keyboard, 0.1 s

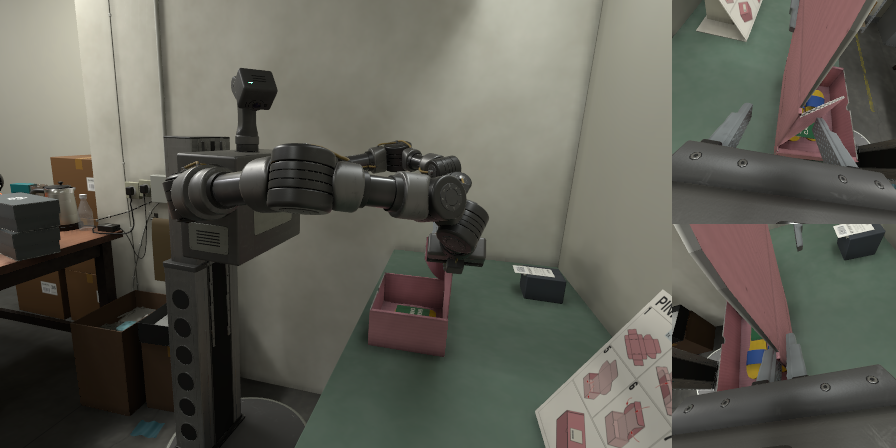R 268 289 849, 18 62 76, 97 0 -23, 8. L 324 289 1039, -21 63 -75, -95 3 30, 80. Base. Camera 493, 1 23 97, 100 -3 0

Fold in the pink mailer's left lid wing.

R> x2 L> s2 x1
